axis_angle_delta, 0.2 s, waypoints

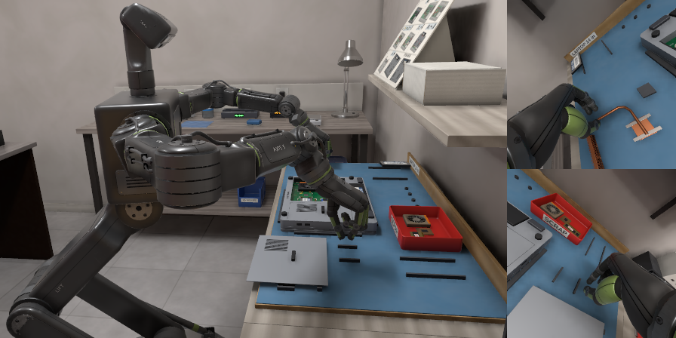R 463 -307 81, 0 0 -100, 97 -23 0, 0, tips 15 37 124, 16 56 126, 6 43 75, -10 40 66, -22 39 59. L 565 345 50, 1 2 -100, -99 13 0, 16, tips 15 -32 124, 24 -62 126, 6 -63 125, -10 -40 66, -22 -39 59. Base. Camera 205 -1072 485, 8 95 -31, 100 -9 -3

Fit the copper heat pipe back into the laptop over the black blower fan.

right position: -0.6 -2.6 0.0; rotation: -0.78 0.45 -0.44 0.2; gripper: 0.0; thumb: 0.0 0.0 0.0; index: 0.0 0.1 0.0; middle: 0.0 0.0 0.0; ring: 0.0 0.0 0.0; little: 0.0 0.0 0.0
left position: 0.0 0.0 0.0; gripper: 1.6; thumb: 0.0 0.0 -0.1; index: 0.1 0.0 0.0; middle: 0.0 0.0 0.0; ring: 0.0 0.0 0.0; little: 0.0 0.0 0.0
